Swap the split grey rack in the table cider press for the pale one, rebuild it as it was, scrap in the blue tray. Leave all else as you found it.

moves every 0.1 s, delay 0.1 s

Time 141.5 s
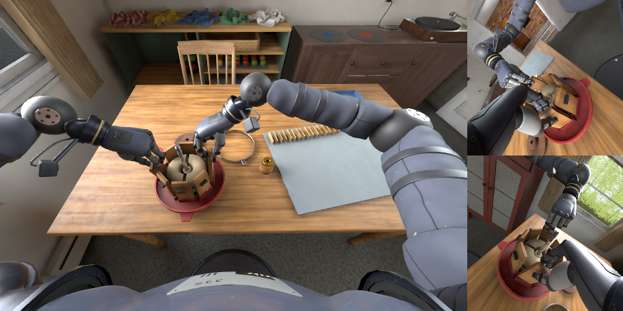C553 R483599325491599486401490496007t516535624i524557626m507557625r490543556l478542551e586562311 L443599316509598515400509502007t515465624i523442625m506443625r490457556l478458551e363558253

R499501500502500499500 L501500499497500501500
R498501497504500498500 L502501503495500502500
R497502494506500498500 L503503506494500503500
R497504492507500497500 L504504508493500503500
R497506492507500497500 L504505508493500503500
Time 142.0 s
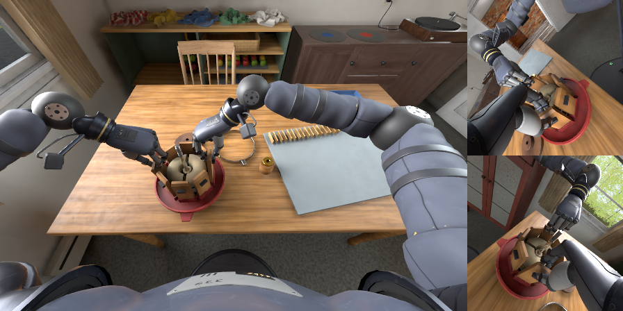C553 R482600324494600493400494495007t516535624i524557626m507557625r490543556l478542551e585561312 L444600317506600507400506501007t515465624i523442625m506443625r490457556l478458551e365561258

R498506493505500498500 L503506506495500502500
R499506495503500499500 L501506504498500502500
R499505497 L500505502499500501500
R500504498 L500504501
Re501497500
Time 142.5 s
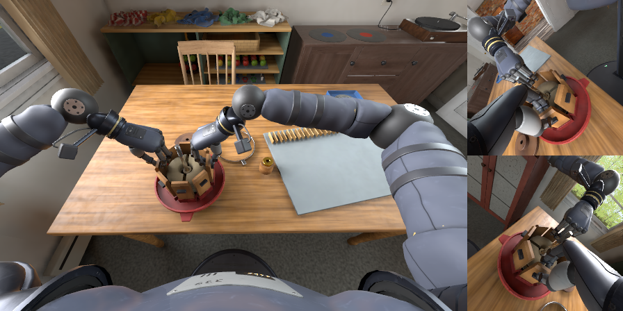C553 R481603321497600500400497495007t516535624i524557626m507557625r490543556l478542551e584560312 L444603320503600501400503501007t515465624i523442625m506443625r490457556l478458551e367565264

hold
R500500500
hold
Rt501512496i498493497m499494497 Lt500489497i499506498m500507497
Rt500504499i499498499m500498499 Lt500496499i500502499m500502499
R500499500t500499500i500501500m500501500 Lt500501500i500499500m500499500
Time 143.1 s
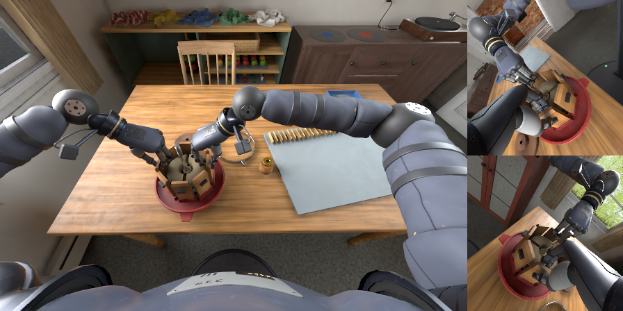C553 R481604322497600500400497495008t516535625i524557625m507557625r490543556l478542551e585559312 L444604320503600501400503501007t515465624i523442625m506443625r490457556l478458551e367565264

R500498500t500498500i500502500m500502500 L500499500t500502500i500498500m500498500
R500497500t500497500i500503500m500503500 L500498500t500503500i500497500m500497500
R500494500t500496500i500504500m500504500 L501494500t500504500i500496500m500496500
R501488500500499499500t500490500i500511500m500511500r500498504l501498502 L501488501t500509500i500490500m500489500r500501504l500502504
R507480504500497499500t500492500l501497504 L501478507500499500500l500501503
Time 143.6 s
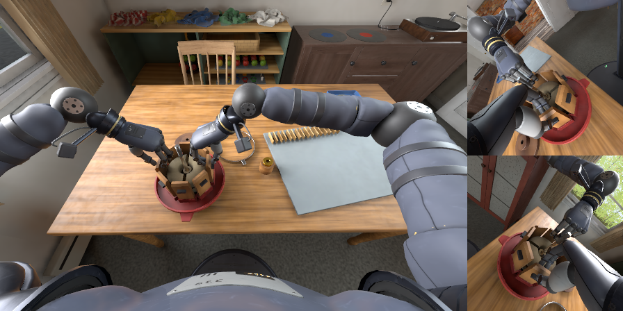C553 R481601322497600500400497495017t516530625i524562626m507562626r490543556l478542551e585559312 L444602320503600501400503501017t514470624i523438625m506438625r490457556l478458551e368565265

R515476510501494500500t499495500r500498507l500499504 L501471515500497500500r500502506l501502506e505495515
R527486519500489500500m499502500l500499503 L502477530500494500500l500500503e510498524
R536502526500484499500r500500504 L504487544500491501500t501501500r500500502l500500503
R536518527500482499500r500500502l500500502 L508496550499490501500r500500502l500500502
R532529524500481499500r500500502l500500502 L513503550500489500500r500500502
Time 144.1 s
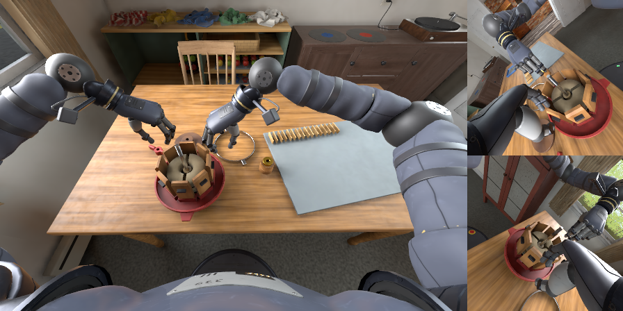C553 R494596331498600500403498475032t515523625i524570626m506570626r490540564l478539556e589557311 L446591335502600501401502490031t515476624i523430625m506430625r490459562l478460557e372564275

R528537520500481499500r500500502 L520511545500488500500r500500502
R525541517501482499500l501500502e495517499 L526517540500489501500r500500502l501500501
R522543516501483499500e492515500 L531521537501489501500
R520541514501485499500e491516500 L533523535501489501500l500501501
R513535509500489499500l500500501e491514500 L533524533501489501500r500500501l500501501
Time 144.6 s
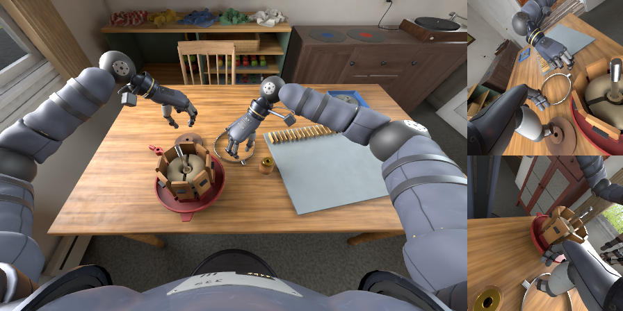C553 R508618341499600500417499444032t515523625i524570626m506570626r490540566l479539559e588568309 L459599358501600500405501470032t515477624i523430625m506430625r490459565l479460559e386569292

R507528505500494500500e493511500 L533524533501489500500
R503520502 L533524533501490500500
R501512501 L533524534501490500500
R500505500 L533524534501489500500
L533524533501489501500
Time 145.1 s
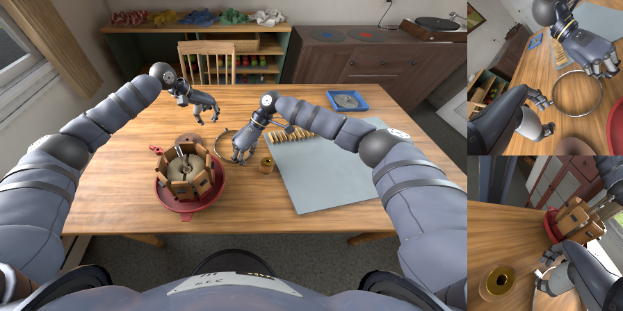C553 R511629343499600499421499438032t515523625i524570626m506570626r490540566l479539560e585574309 L477612377501600499413500451032t515477624i523430625m506430625r490460566l479461560e404574305

L531524530501490501500
R500500500 L527525527501492500500
R500500500 L518526519501494500500
L510525510501496500500e517505503
L504519504
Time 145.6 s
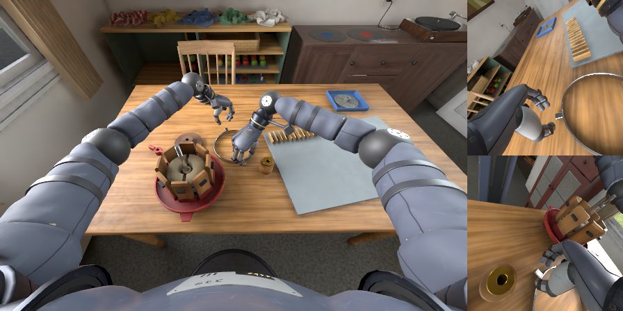C553 R511629343499600500421499438032t515523625i524570626m506570626r490540566l479539560e585574309 L490625391500600499421499439032t515477624i523430625m506430625r490460566l479461560e425577313

L501512501
L500506500
hold
hold
hold
R499504499 L501504499
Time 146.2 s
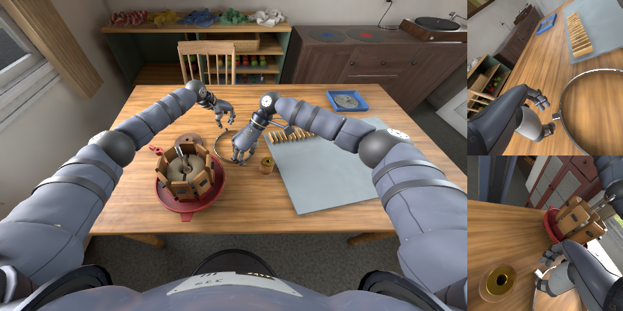C553 R511630343500600500421499438032t515523625i524570626m506570626r490540566l479539560e585574309 L491630392500600500421500438032t515477624i523430625m506430625r490460566l479461560e427579313

R499509499501500499500 L501509499500501500500
R500514499 L501514500
R500516499 L501516500
R500514499 L501513499
R500509500 L500508500
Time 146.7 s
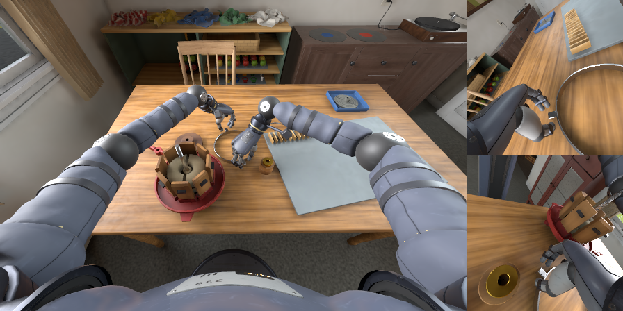C553 R511635343500600500421501438032t515523625i524570626m506570626r490540566l479539560e585576308 L491635391500600500421500439032t515477624i523430625m506430625r490460566l479461560e429581312

R500504500 L500504500
hold
hold
Rt500506500i500495500m500495500 Lt500496500i500502500m500504500
Lt500495500i500503500m500505500
Rt500506500i500494500m500494500 Lm500505500
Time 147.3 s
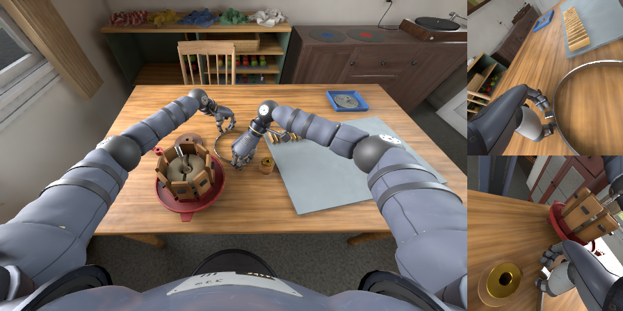C553 R511638343500600501421501438030t515524625i524569626m506569626r490540566l479539560e584578308 L491638391500600500421500439030t515476624i523431625m506431625r490460566l479461560e429582312

Rt500506500i500494500m500494500 Lt500496500i500503501m500505500
Rt500505500i500494500m500494500 Lt500496500i500503500m500505500
Rt500506500i500494500m500494500 Lt500496500i500504500m500505500
Rt500506500i500494500m500494500 Lt500496500i500505500m500505500
Rt500501500i500494500m500494500 Lt500496500m500505500
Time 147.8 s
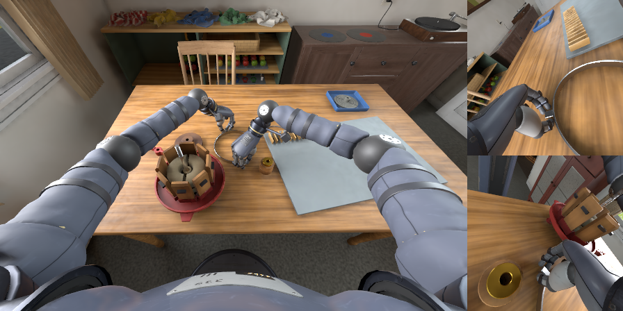C553 R511638343500600500421501438012t515533625i524560626m506559626r490540566l479539560e584578308 L491638391500600500421500439016t515469624i523436625m506439625r490460566l479461560e429582312

Ri500493499m500499499 Lt500501500i500505500m500505500
Rt500507498i499497499m500496498 Li500505500m500505500
Rt501515496i499497499m500494497r500500498l500500499 L500500500i500505500m500505500
Rt502521493i498495498m500491496r500500497l501500497 Lt500496499i500502499m500501499
Rt501516495i499495498m500492496 Lt500490497i499503498m500502498r500500498l500499498
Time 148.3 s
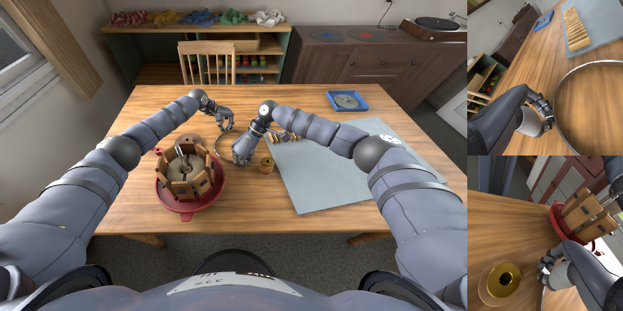C553 R511638343500600500421501438007t515534625i524555626m506558626r490540566l479539559e584578308 L491638392500600500421500439009t515469624i524442626m506447626r490460566l479461560e429582312

Rm499491496r500500497l501501497 Lt501486496i499504498m500503497r500500497l501500497
R500499500r500500497 L500499500t501489497i499506498l501500497
R500494500t501515495m499490496r500500497l500500498 L500493500i499507498r500500497l501499497
R500486499t501516495r500500497l500500498 L500485500i499509497r500500497l501500497
R498473498500501500500l500500498 L500473498500501500500m500502500l500500498
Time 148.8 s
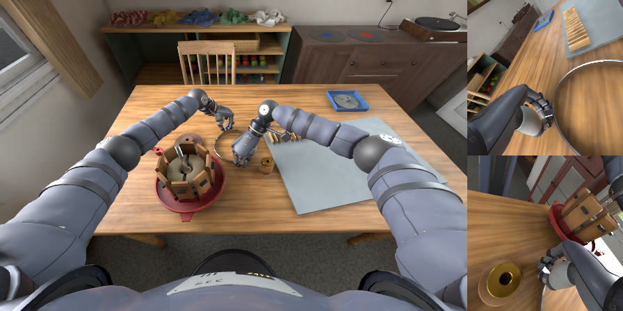C553 R511637343500600500421501438005t515536625i524554625m506558626r490540561l479540555e584577308 L491637391500600500421500439004t515464623i524441626m506449623r490460563l479461556e429582312

R496462496500502500500m499489495r500501497l500501498e507481504 L498462496500502500500t501490497i498509497r500500497l500500498
R492455493500503500500t501517494i498495498l500501498e507478504 L497454494500503500500t501488496i498510496l500500498
R489452490500504500500t502518493m499487494e506479503 L496452492500504500500t501486496i497511496m500502499r500499497l500499498
R488451489500505500500t502519493i498494498m500487494r499501499l500501499e504480503 L496451491500504500500m500503499l500499498
R488451488500505500500l500501499e502477504 L496452491500505500500t502485495i498512496r499499498
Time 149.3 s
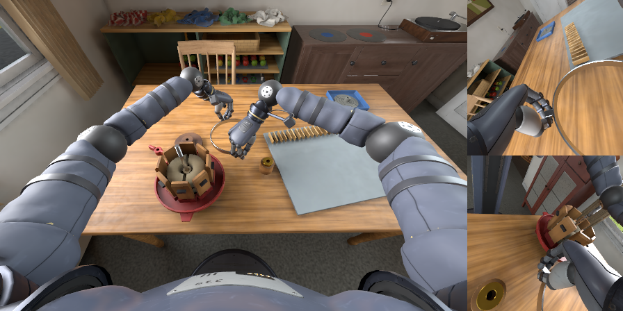C553 R508616340500600501419501442005t515537625i523554625m505559627r490541557l479541552e588568309 L490616389500600500418500442003t515464624i524442625m506450624r491459558l479460553e423574313

R488452488500504500500t502518493 L496452491499505500500m500504499r499499499l500499499
R487452488500504500500r500501499 L496452491499505500500e493475503
R486452488499505500500 L495452490500505500500
R485454486499505500500 L493453488500505500500t502485495i497513495m500501499r500499499
R481459480500505500500e493477504 L489458482500505500500
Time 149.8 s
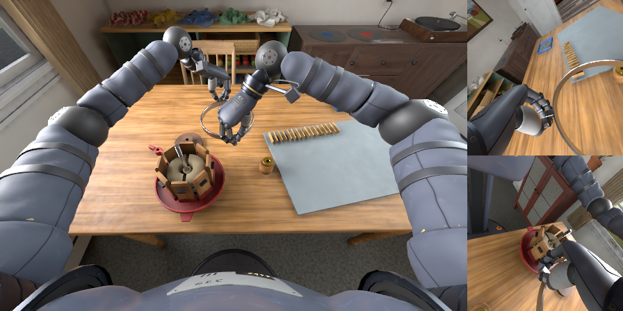C553 R501590333501600500414501449004t515537625i523554625m506559627r490542556l478542551e587556312 L488590384500600500414500450002t515464624i525442626m506451624r490458557l478459551e418562314

R475465474500506500500e492477503 L484465476499505500500
R469476468500505500500e488483504 L479477469499505500500
R466488464500505500500e484489505 L475487465500505500500
R464496462500505500500e482489505 L473496463500505500500
R465503462500505500500 L473503463499505500500
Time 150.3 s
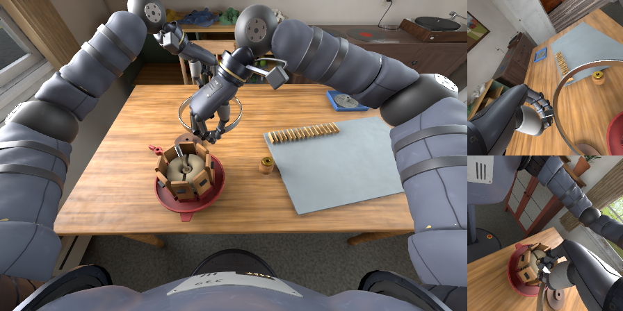C553 R486574318501600500409501458004t515537625i523554625m506559627r490543556l478542551e581545314 L478574370500600501409500458002t516463624i525442626m506451624r490458556l478459551e405557310

R466512464500505500500 L475512465499505500500
R468520466500505501500 L477519467499505501500
R472526471500504501500 L480526471499505501500
R477530476500504500500 L484530476499504500500t502485495i496514495m500501500r500499500
R485530484500503500500t500518494i499495498m499486493e485506502 L490529484499503500500
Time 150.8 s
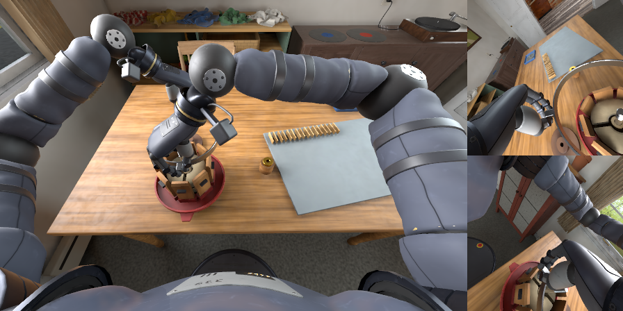C553 R468582299501600500406501466004t515537625i523554625m506559627r490543556l478542551e568544317 L465582352500600500406500466002t516463624i525442626m506451624r490458556l478459551e388564296

R492526492 L494525492
R498519497 L498518497500501500500
R500512499 L500511499
L501505499
hold
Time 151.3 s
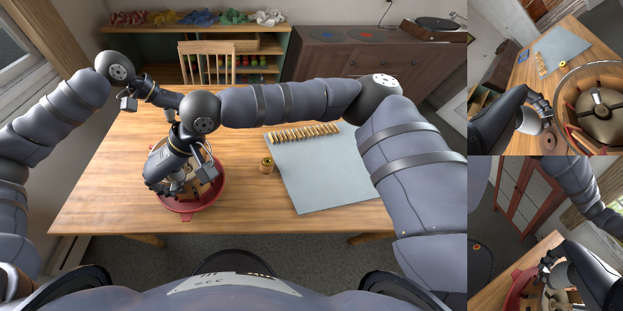C553 R463594294501600500405501468004t515537625i524553625m505559626r490543556l478542551e563548317 L461594347500600500405500469002t515464624i524441626m506451624r490457556l478459551e383569290

L500499500
Lt503484494i497515494m499500500
hold
R501500500
R502502500 L500501499
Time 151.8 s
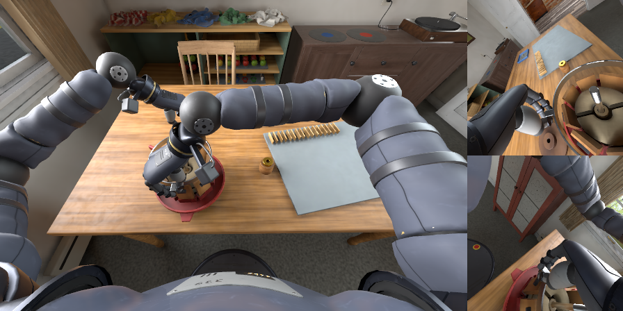C553 R463595294501600500405501468004t515537625i524553625m505559626r490543556l478542551e564548317 L461595347500600500405500469002t515463624i524441626m505451624r490457556l478459551e384570290

R503505500500499501500 L500505499500498501500
R503508500 L500508500
R502510500500499501500 L500510500
R501511500 L500511499
R500511499 L500512499m501499501
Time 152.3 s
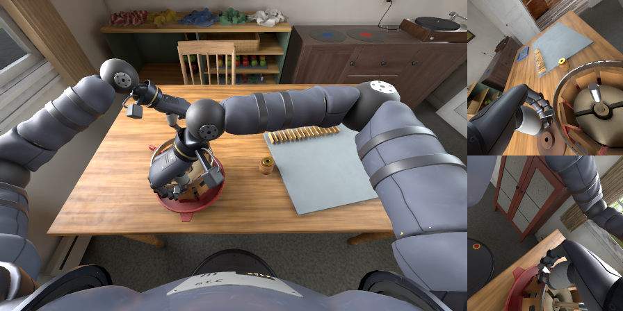C553 R464599294499600500406499466004t515537625i524553625m505559626r490543556l478542551e565551317 L461599347499600500406499467002t515463624i524441626m505451624r490457556l478459551e383571289

R500510500 L500510500
R500508500 L500508500
R500505500 L500505499
L500502499
R500500500
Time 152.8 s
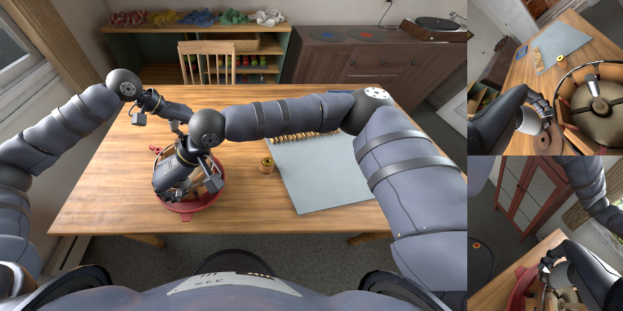C553 R464603294499600500406499466004t515537625i524553625m505559626r490543556l478542551e565554317 L461604347499600500405499467002t516463624i524441626m506450625r490457556l478459551e383573288

hold
Rt500518493i499497498
hold
Rt500514495i499497499m500489495 Lt503488496i497512496
Rt500504499i500499500m500496498 Lt501496499i499504499
Rt500499500i500500501m500501500 L500498500t500501500i500499500m500499500
R500498500t500498500i500502500m500502500 Lt500502500i500498500m500498500
R500497500t500497500i500503500m500503500 L501497500t500503500i500497500m500496500
R500494499t500496500i500504500m500503500 L501494499t500504500i500497500m500495500e498493501
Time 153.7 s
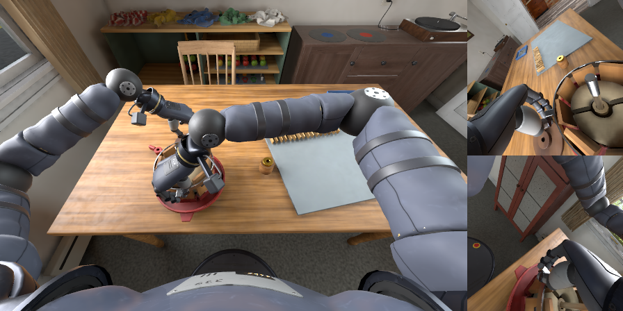C553 R464603294499600500406499467008t515535625i524555626m506561627r490543556l478542551e565554317 L461603347499600500405499467006t515465624i525439626m506449625r490457556l478459551e383573288

R501489500t500489500i500513500m500510499r500500503l501498502 L500489500500499500500t500511500i500490499m500482500r500502503l500501501e498493501
R506479503499502500500t500483499i499522499m500516498r500499504l500499502 L498483503499498499500t500519500i499483499m500471499r500501503l500502505e500493503
R512473507498505500500t500478500i499523500m500522499r500498507l501498505 L496481507498496498500t500524500i499478499m500471499r500502506l500501504e501493504
R523480515497510501500t500481500i500520500m501517500r500500504l500499504 L494495514496492496500t500516500i500485500m500482500r500500504
R534491522496514501500r500500503e542496491 L491512520495489494500i500493500m500494501r500500502l501500502
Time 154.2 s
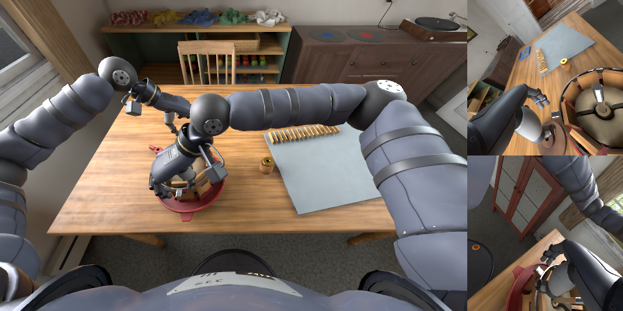C553 R467594296499600499405499470046t515517625i523577625m506579625r490541560l478540554e569550317 L461596349501600498407500464049t515484624i524421626m506420624r490459560l478460555e383569290

R539498526495516501500r500500502l500500502e547500488 L489523524494487493500r500500502
R539499527495517502500i500501500r500500502e547503484 L488527526493486492500t500501500l500500502
R539502526495517502500r500500502l500500502e545504482 L487528526493486492500r500500502l500500502
R539504525495516501500 L487528525494486492500r500500502
R538506525495516501500r500499501 L488527524494486493500l500500501
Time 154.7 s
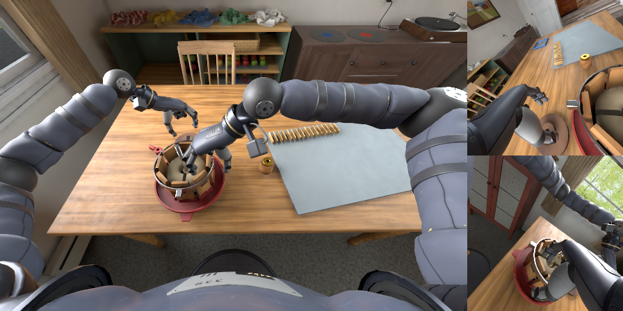C553 R487592309494599491400494500068t515505625i524588625m507588626r490541565l478540558e593550309 L455607361516598488418506443064t515493624i524414626m506414625r490459564l478460558e385575289

R537509525496517502500r500499501l501500501 L489528521495487494500r500501501l500500501
R537513525496517502500 L493528515497491495500r500501501
R537516524495517501500 L496526508498495497500
R536518523495516501500 L498518503
R535520523496516501500e522504478 L499511501
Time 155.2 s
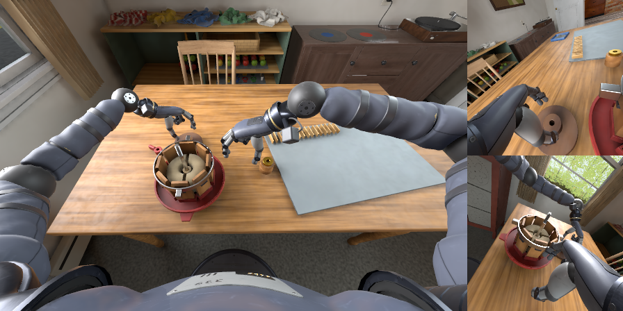C553 R507598323487598485406492532068t515505625i524588626m507588626r490540566l479539559e612555296 L451622371529594484432509427064t515493624i524414626m506414625r490460566l478460559e388582289

R535521523496517501500
R535522523495517502500
R532523520495515502500
R528523518497513501500 L500500500
R519524513498509500500
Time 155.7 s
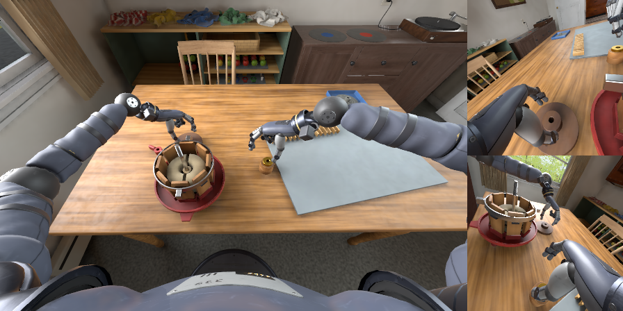C553 R526610335478596481421494560068t515505625i524588626m507588626r490540566l479539559e622559285 L451625371529594484432509427064t515493624i524414626m506414625r490460566l478460559e389583289

R510523507499505500500
R504517503
R502511501500501500500
R500505500
hold
